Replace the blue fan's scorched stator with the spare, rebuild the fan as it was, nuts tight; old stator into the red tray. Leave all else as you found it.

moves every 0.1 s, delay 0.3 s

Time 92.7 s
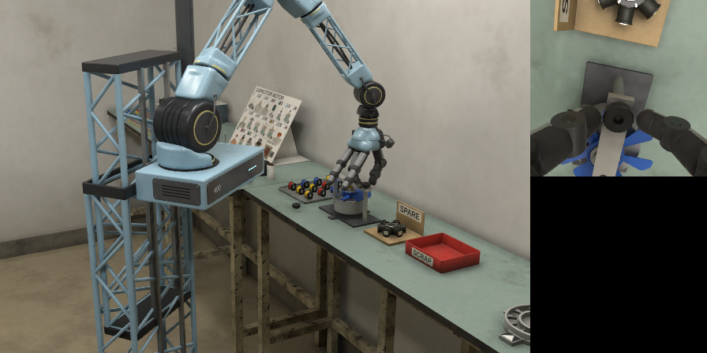C517 R578660754500600500419500442030t500473676i530621660m500526678r470625657e503504740

R500500499500475500500t500499500
R500500499500462500500t500504499i500503497m500496499r500499501
R500500500500453500500t500510497i500500499m500489496r500495504
R500499500500448500500t500515495i500496503m500482493r500493506
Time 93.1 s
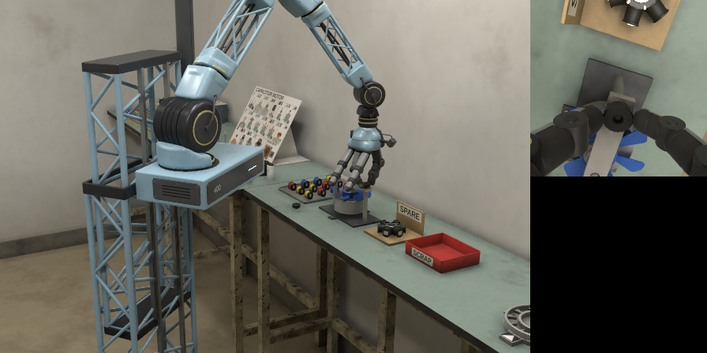C517 R577660754500600500429500430025t500474676i530621660m500522678r470625657e504503739

R500499500500448500500t500515495i500494505m500480492r500493506
R500499499500448500500i500494504m500479492r500492506
R499499499500448500500i500496503r500492506
R499499499500447500500i500496502r500492506
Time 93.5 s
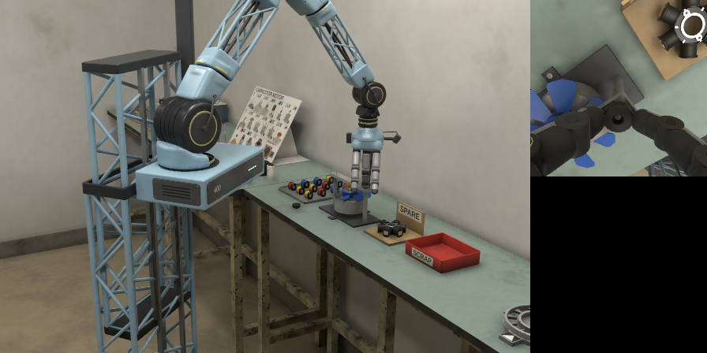C517 R577660754500600500490500400022t500476675i530615665m500521677r470620661e508501731

R499499500500446500500i500494504r500492505
R499499500500446500500i500496503r500492505
R499499499500447500500i500494503r500493504
R499499499500448500500i500497501r500493504
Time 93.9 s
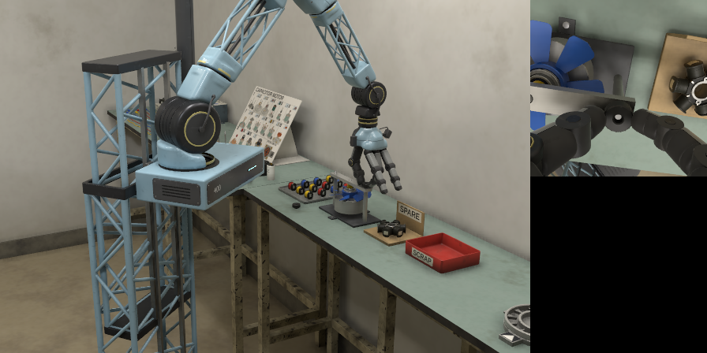C517 R577660754500600500563499422021t500477675i530609669m500521677r470611668e513500722

R499499499500448500500
R499499500500448500500i500496502r500495502
R499499500499448500500i500494503r500496502
R499499500499448500500
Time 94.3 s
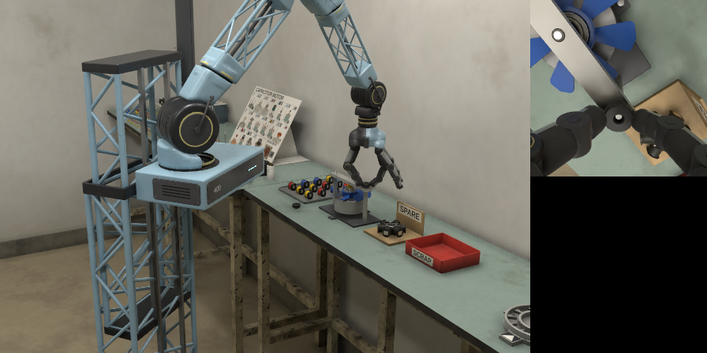C517 R577660754501600500600499490021t500477675i530603673m500521678r470602673e519500713

R499500499500448500500i500496502m500478491r500496502
R499499499500448501500i500496501r500497501
R499499499500448501500
R499500500500448500500
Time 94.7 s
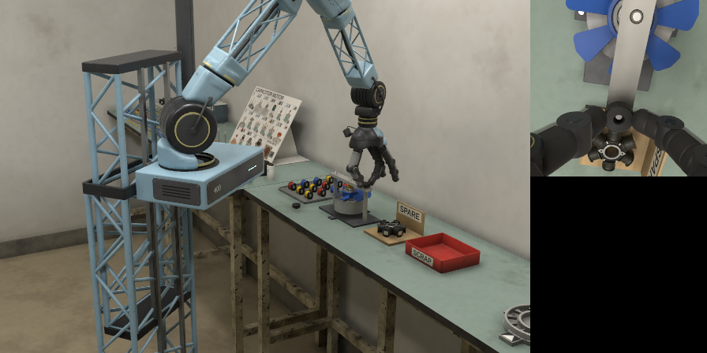C517 R577660754501600500578499563021t500477675i530598675m500521678r470598675e524501704

R499500499500448500500e516510475
R499500499500449500500
R499500499500450500500
R499500500500450500500
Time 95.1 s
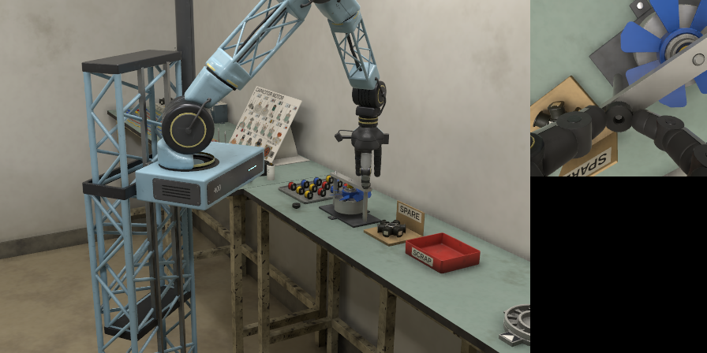C517 R577660754500600500512500599021t500477675i530594676m500521678r470595676e530504694

R498500500499450500500
R499500499499451500500
R498500499500452500500
R499500499500453500500
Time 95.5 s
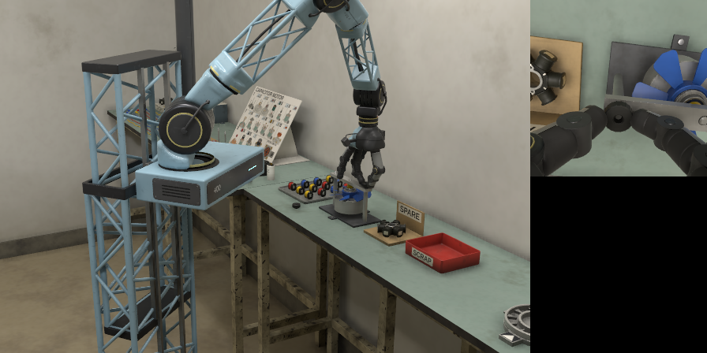C517 R577660754500600500441500581020t500477675i530595676m500521678r470595676e536508684

R499501499500452500500
R499501499500452500500e515519478
R499501499500453500500t500509497i500501500m500486494r500501500
R499502500499454500500t500505498i500505498m500492497r500504498
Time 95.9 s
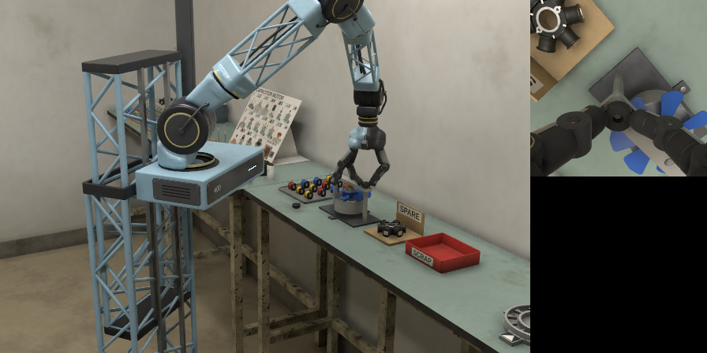C517 R577660754500600500402500522019t500477675i530595676m500520677r470595676e541514675

R499502500499457500500t500503499i500510496m500497499r500509495
R499503500500463501500i500512494m500498500r500512493
R499503500500474501500i500511494r500512493
R499503500500488500500i500508495r500509495
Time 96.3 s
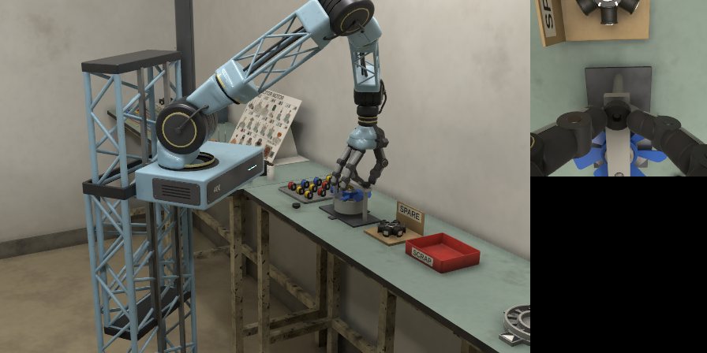C517 R577659754500600500411500454017t500477675i530597675m500518676r470597675e546521667

R499503500500497500500i500506496r500506496
hold
R499503500i500503498r500502499
R500500500500500500500 B500500500
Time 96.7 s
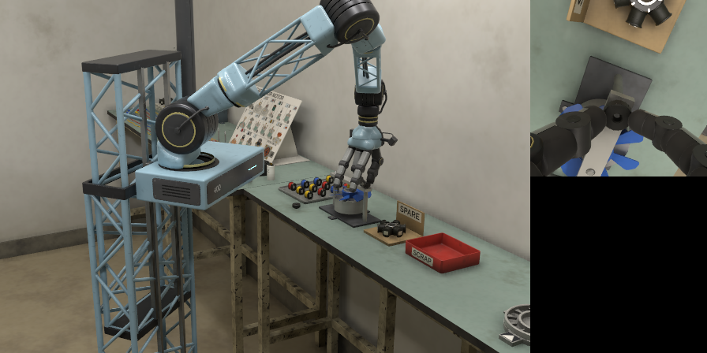C517 R577659754500600500430500429019t500477675i530610668m500519676r470610668e549525663

hold
hold
Rm500496499
Rr500500499
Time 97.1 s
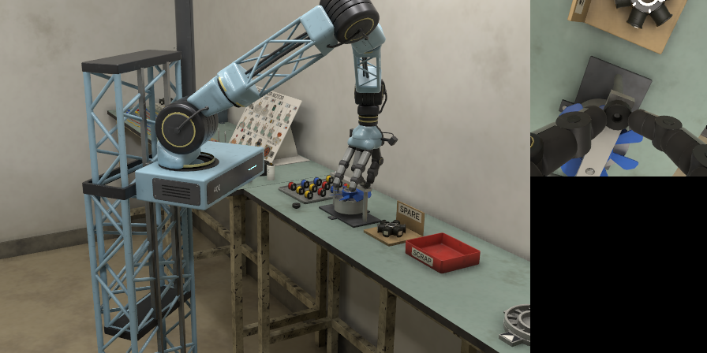C517 R577659754500600500430500428018t500477675i530613666m500519677r470613666e549525662

R500500500500500500500
Rr500501499
hold
hold
R499502500500502500500
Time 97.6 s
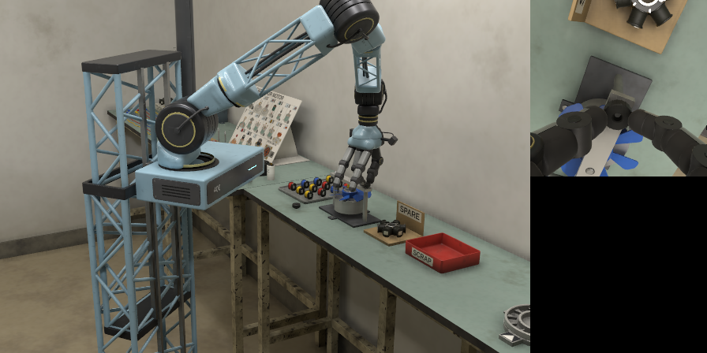C517 R577659754500600500430500428018t500478675i530613666m500519677r470612666e549525662

R499504500500503500500t500501500m500499500
R499504500500503501500t500499500m500501500
R499503499500505501500
R499503499500515500500t500499500m500501500
R499503499500526500500t500498500m500501500
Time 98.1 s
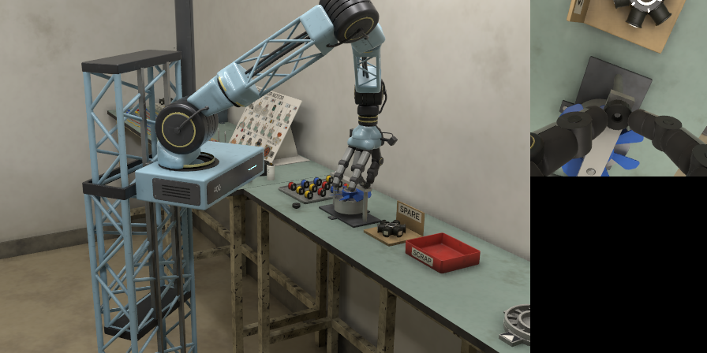C517 R577659754500600500429500430018t500478675i530613666m500519677r470614665e549525663

R500502499500536500500t500497500m500503500
R500502500500543501500t500494500i500503498m500506500r500502498
R500501499500547501500t500494501i500507495m500507501r500506495
R500500500500547500500t500494501i500508493m500506501r500508494
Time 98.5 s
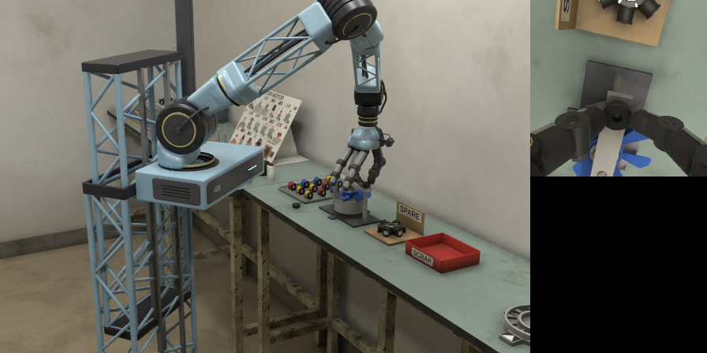C517 R577659754500600500416500446021t500476675i530613666m500521677r470614665e547522665

R500499500500547500500t500497501i500507494m500503501r500507495e489486518
R500499500500548500500t500499501r500505496
R500500500500548500500i500505496r500503498
R500500500500548500500t500501500i500505496
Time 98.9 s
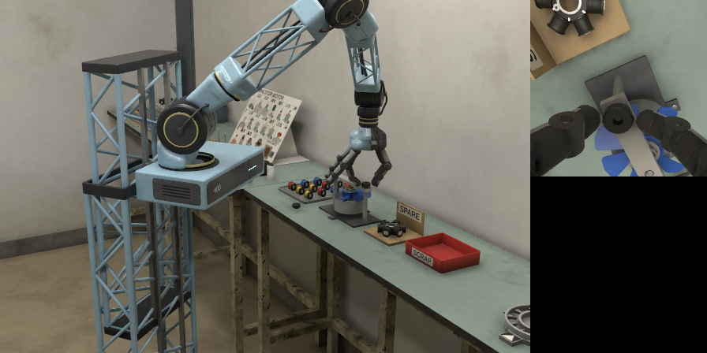C517 R577660754500600500400500509034t500470675i530620661m500527677r470619661e543516673

R500500500500548500500i500504496r500501499
R501499499501549500500
R500499499501550500500i500502498
R499500500500551501500i500503497
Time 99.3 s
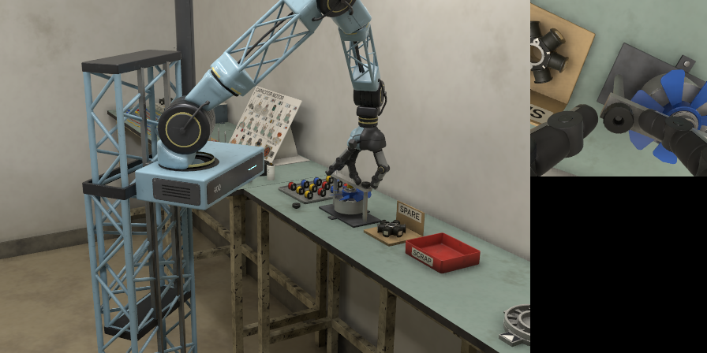C517 R577660754500600500431500572036t500469676i530623659m500528678r470625657e537510681

R500500500500551501500
R500500500500550500500i500504496
R499500500500550500500
R499499500500551500500i500503497
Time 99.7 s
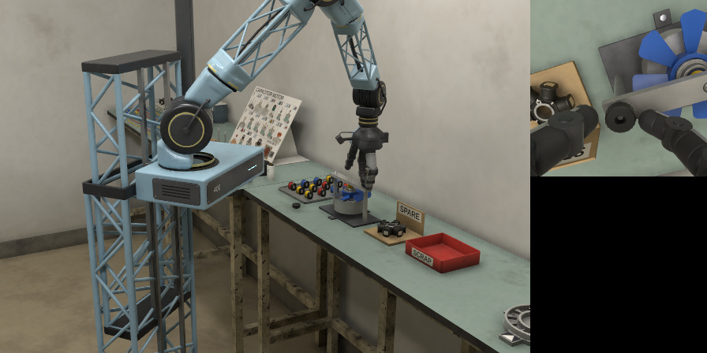C517 R577660754500600501498499600036t500469676i530622660m500528678r470624657e532505691

R500500500500552500500
R500500500500552500500
R500500500500553500500i500503497
R500500500500553500500
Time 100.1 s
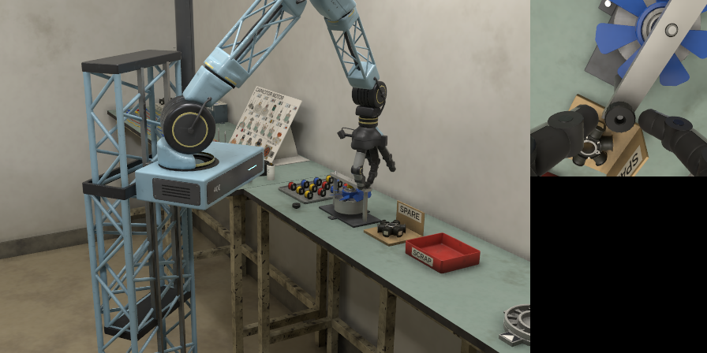C517 R577660754500600500567500574036t500470676i530621660m500528678r470624657e526502700

R500500500500553500500
R500500500500553500500i500503497
R500500500500553500500
R499500499500553500500i500503497
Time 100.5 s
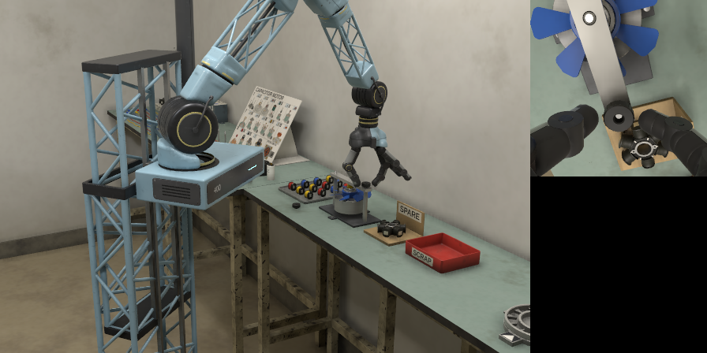C517 R578660754500600500600500504036t500470676i530620661m500528678r470624657e520500710

R499499500500553500500i500503497
R500500500500553500500i500503497
R500500500500553500500
R500500500499552500500
